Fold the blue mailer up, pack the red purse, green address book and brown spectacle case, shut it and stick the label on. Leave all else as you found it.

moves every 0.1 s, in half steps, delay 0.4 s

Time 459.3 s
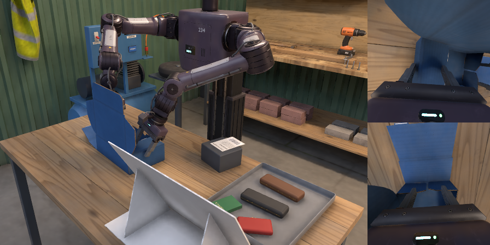C525 R422655558501600500573499568065e414556625 L456655513455589498435469569066e553562500

L526522473487500486500
L525516475490500490500
L513508484494500494500
hold
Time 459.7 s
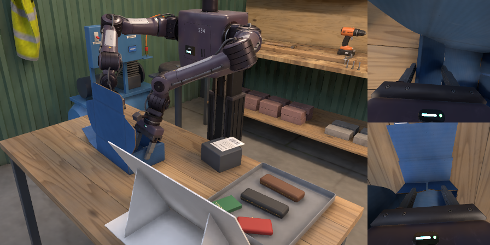C525 R422654558501600500573499568065e414556625 L456661513468593483432490573066e541561503

L502500496
hold
L501500498498500499460
L501500498498500499460
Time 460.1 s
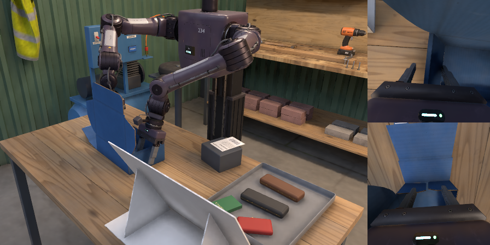C525 R422654558502600500573499568065e414556625 L460664509474594477432499573066e539562504

L501500498500500500460
L501500498500500500460
L502500496501500498460
L502500496501500498465
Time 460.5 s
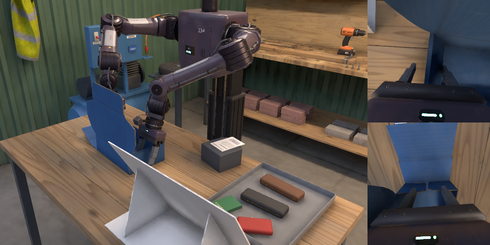C525 R422654558502600500573499568065e414556625 L460664509474594476432500573066e539562504

hold
hold
R498510504 L497498501
R498482504
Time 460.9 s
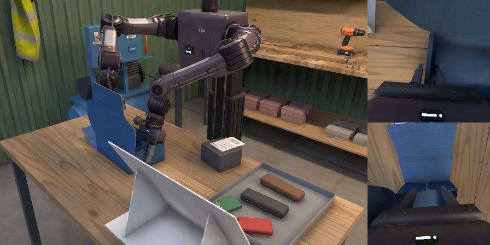C525 R422654558502600500573499568065e414556625 L460664509474594477432500573020e539562504

R492458511500490504500e499468511
R480450525500474509500
R467464539500458513500
R456490547500446513500
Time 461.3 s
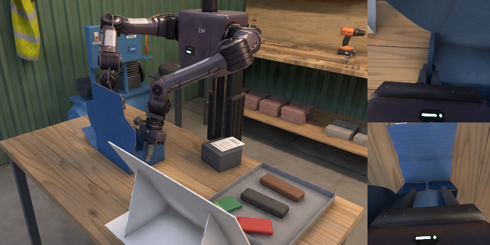C525 R422654558501600500573499568065e414556625 L461664509474594477433500574008e539562503

R448506549501442514500
R446510550500440516503
R448510549500440516500
R449508548500440516500e488504560
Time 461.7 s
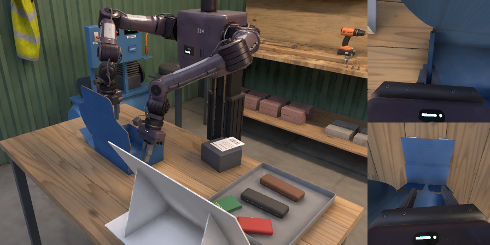C525 R417646562495600500560503580064e413549631 L460664509475594477432500573008e539561503

R449508548500440516500e487520570
R451510549500440516500e491524572
R451510549500440516500e496524575
R449508548500440516500e500526575
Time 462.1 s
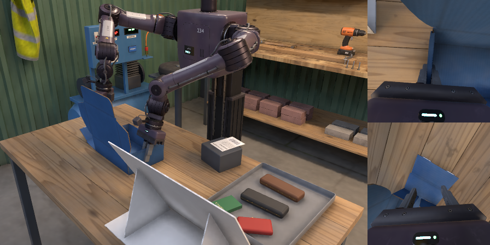C525 R406648573485599495518507598064e410546642 L460664509475594477432500573008e539561503

R450508546500438516500e506524578 L502498501
R453508545500438516500e511524576
R464506537501454512500e511522556
R483502518501478507500
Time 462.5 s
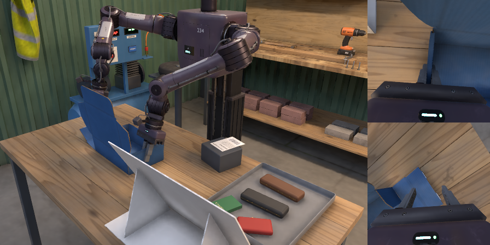C525 R394650583477596487471506596067e409550659 L460664509475594477432500573008e539561503

hold
hold
hold
hold
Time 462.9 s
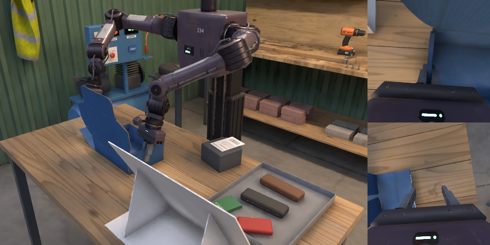C525 R384652593475594477434501575067e411555677 L460664509475594477432500573008e539561503

hold
R504496497 L504498505
hold
hold
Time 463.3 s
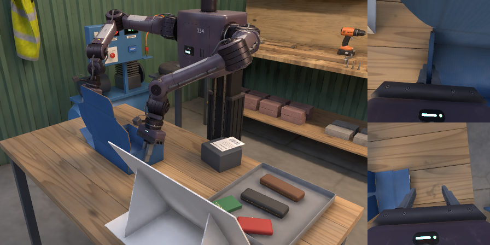C525 R383652593474594476432500574067e411556677 L460664509475594477432500573008e539561503

hold
R501520498506500506500
R499542497512502511500
R498550495514502512500
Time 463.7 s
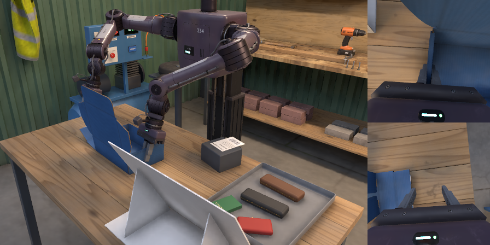C525 R383652593474593476432500574067e411555677 L460664509475594476432500573008e539561503

R499544493514502512500
R507526492510500507500
R515508490
R515500490
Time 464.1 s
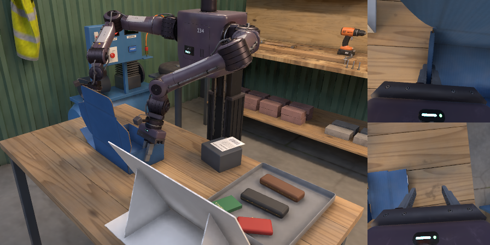C525 R383658592469593482433492574067e410556672 L460664509475594476432500573008e539561503

R516496488498500499500
R523480478488500489500
R534464466476500480500
R541456458475500480500
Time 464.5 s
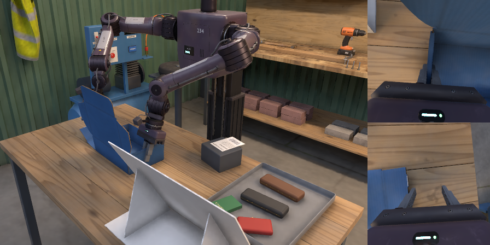C525 R384663590465593487434485573067e408558663 L460664509475594477432500573008e539561503

R545456454479500480500e501492510
R552460446481500481500e499492493
R556468439480498482500e499500490
R559482437479498480500e498508487
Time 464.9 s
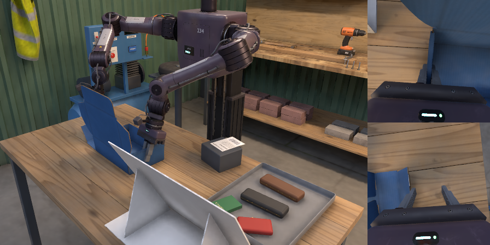C525 R389658585473594477433499575066e408558666 L461664509475594476432500573008e539561503

R560488435478500477500e496510478
R561498437482500479500
R559502437483498484500
R555510441490498490500
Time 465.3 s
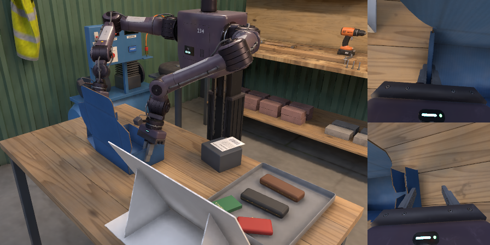C525 R399650573487592463434520573067e409557668 L461664509475594476432500573008e539561503

R549516447
R544518453501500503500
R537518461503502506500
R524520477509502512500e504498434
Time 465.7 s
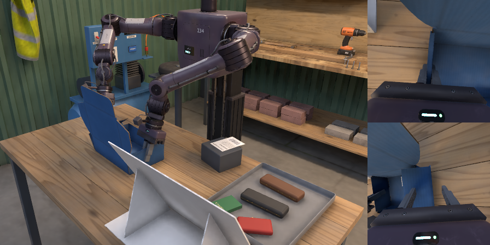C525 R412651559500587451438538569067e408560663 L460664509475594476432500573008e539561503

R514522491516500517500
R505526498521500520500
R502526501523500524500
R494522511521500520500
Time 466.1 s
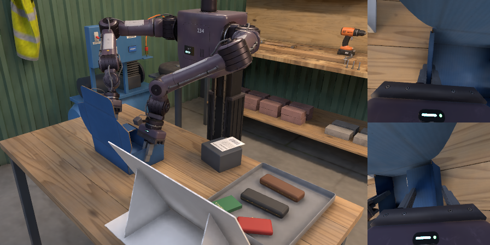C525 R421655549498588452438536570067e408563651 L460664509475594476432500573008e539561503

R485518519517500516500
R476518528515500515500
R475514530513500514500
R484508521509502509500
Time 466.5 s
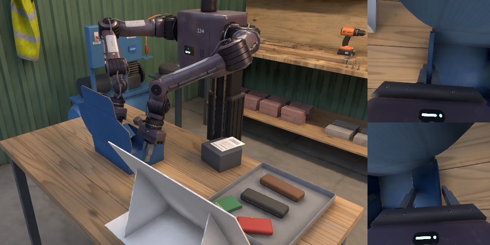C525 R422660548484593466434515573067e410561636 L460664509475594476432500573008e539561503

hold
hold
R501498503
hold
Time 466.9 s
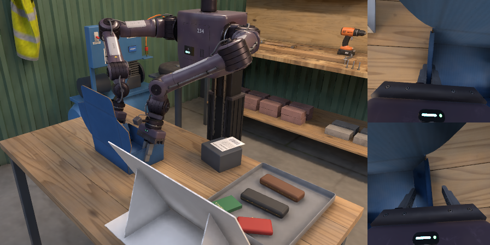C525 R417664553475594475433501574067e412561631 L460664510475594477432500573008e539561503

R501498503500500500460
R501498503500500500460
R501498503500500500460
hold
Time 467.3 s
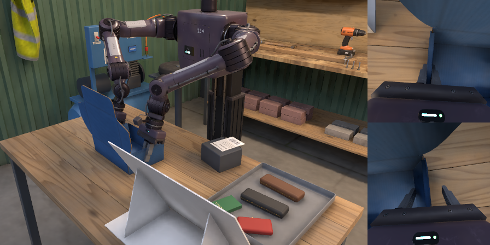C525 R417664553474594476433500575067e412561630 L460664509475594477432500573008e539561503

R501498503500500500460
R501498503502500501460
R501498503502500501465
hold
R498498504
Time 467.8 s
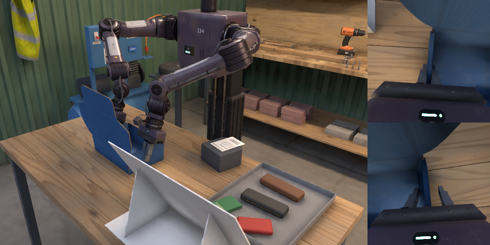C525 R417664553474594476433501575042e412561631 L460664509475594477432500573008e539561503

hold
hold
hold
R495508502495500504508 L497508496494498503508
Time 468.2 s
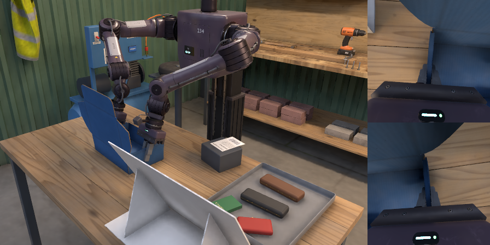C525 R417664553474594477433500574009e412561630 L460664510474594477432499574008e539561503

R492516498491500509500 L489518492491500509500
R492520498490500510500 L485526490490500510500
R491528495488498514500 L483534489489498512508
R491534495 L485532490493500508500
R493540496494500506508 L489528494496500503500
R493546496495500504500 L491528495498498504500
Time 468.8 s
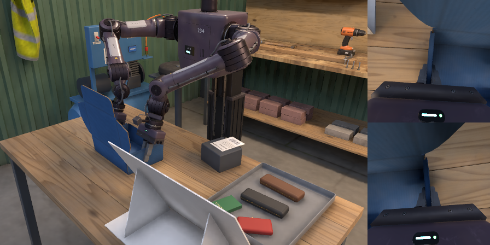C525 R416665553473593475433500574009e412562630 L459664509473593475432500574009e539562504

R495532497496498503500 L493532496497498505500
R495536497495498504500 L491536495494500506500
R493540496494498506500 L491540495494500506508
R493540496 L491540495
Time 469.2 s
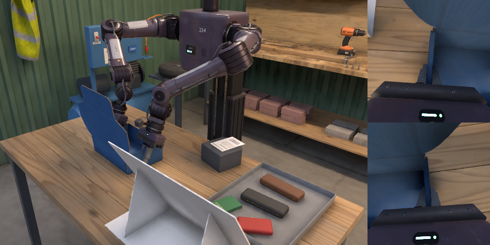C525 R416667553466589470433500574010e412564630 L458667508468590470432500574009e538565504

hold
hold
hold
hold
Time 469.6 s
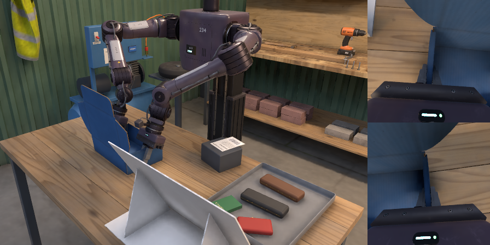C525 R416668553467590470433500574010e412565630 L458668508467590470432500574009e537565504

hold
hold
R493538496493498508526 L489538494493500508540
L489538494493500508540
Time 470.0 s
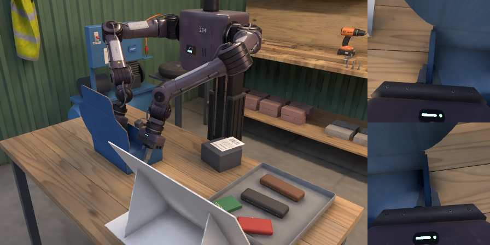C525 R416668553467590471433500574010e412565630 L458668508468590470432500573009e537565504

L490536493492500507540
L490536493492500507536
hold
hold
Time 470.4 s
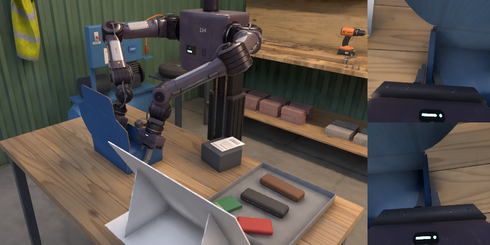C525 R416668553467590471433500574010e412565630 L458668508468590471432500574023e537566504

hold
hold
R491530495 L491530491
R491520495 L492520493
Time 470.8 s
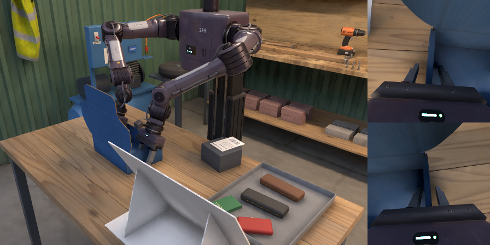C525 R416669553468590471433500574036e412565630 L458669508468591472432499574057e538566504

R493508496 L494510494
R493500496e496494503 L494500494
R503474506e495480509 L504474505
R523438521e492466523 L523438521e524464493
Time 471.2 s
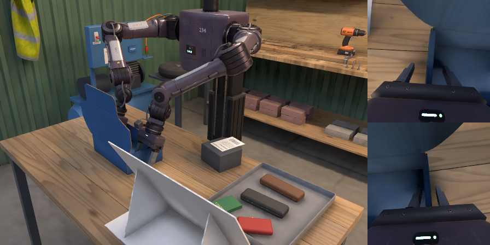C525 R416668553469590471433500574036e412565630 L458669508468590472433499574073e538565504

R530410537493508501500e488458535 L547416523497490505500
R523406546492526493500e491462538 L569422503502474505500
R506424548491540486500e493470539 L581450471509460505500
R488444543491550479500 L585480444513448505500
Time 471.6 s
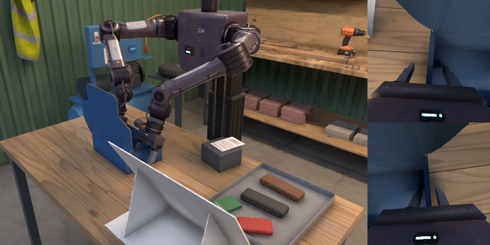C525 R416666553466589470433500574036e412563631 L457666508467589470432500574073e540564503

R478458540490558476500 L588496429516440504500
R475460541490560476500 L588496429518438505500
R476458544490558476500 L589496432516440504500
R478456545490556476500e499488547 L591496433515440506500e564498507
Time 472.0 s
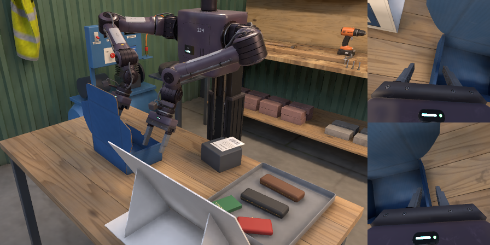C525 R420648562465589471446507584036e409554640 L471651508469589466421496561074e552556501

R479458543490556476500e503474545 L591494433515440506500
R478458540490558476500e505474546 L588494434516440504500
R478460540490558476500e508478545 L586496433516440504500
R478460540490558476500e509478546 L586496433516440504500
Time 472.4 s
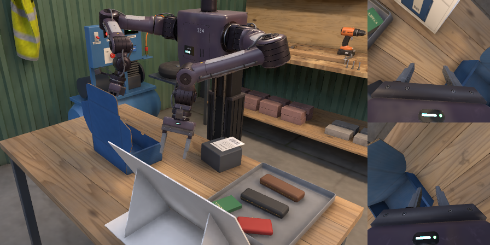C525 R414638571471593478490520597036e408552652 L490650492482592466402487518074e570557501

R478458540490556476500e512476545 L588494434516440504500
R478458540490556476500e515476544 L587494436515440506500
R478456540490558476500e515484544 L587494436513440505500
R478456540490558476500e513498543 L587492436514440503500
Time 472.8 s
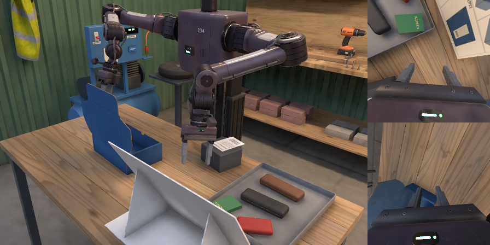C525 R410629580479596481536526590036e409547663 L510649477492596472406484470074e584557504

R483468532493544480500e509504530 L584492436516440504500
R491486516 L582494437516440504500
L583494435515440506500
L585494435515440506500
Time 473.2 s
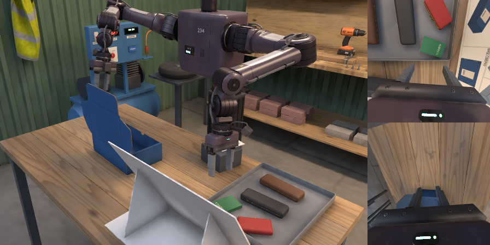C525 R405619588488597480575522563036e413542675 L529648462499598482430487429074e592558507

L567494452512454504500
L529496479504478500500
hold
hold
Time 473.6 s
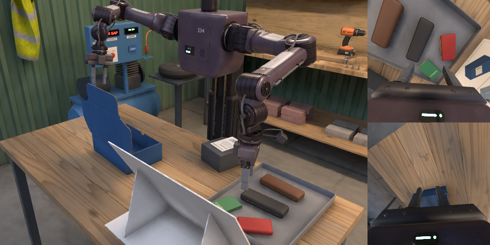C525 R402615592493598479587516546036e414543680 L547646447501600495470495405074e592559506

R500500504500502500500
hold
hold
hold
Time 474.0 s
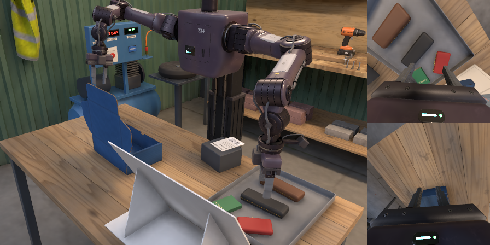C525 R402615592493598479587516546036e414543680 L556646440500600501492501400073e587559505

hold
R498502504 L498498504
hold
hold
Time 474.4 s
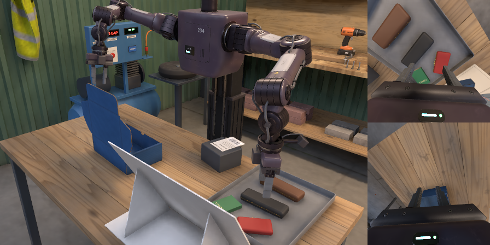C525 R402615592493598479588516546036e414543680 L556646440500600501491501400073e587559505

hold
B501504498
B505515493
B510527486
B512534482
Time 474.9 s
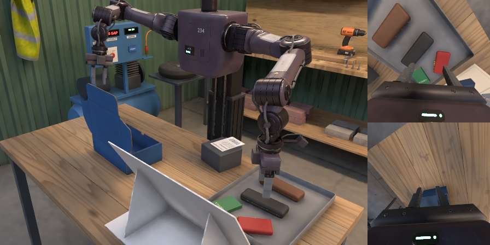C525 R402615592493598479588516546036e414543680 L556646440500600500491500400073e587559505

B511531485
B507519491
hold
hold
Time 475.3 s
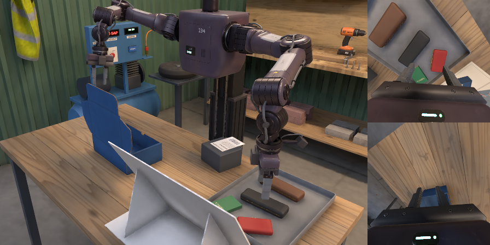C525 R403615591493597479589516543036e418543677 L554644435500600500489500401073e587559498

hold
hold
hold
hold
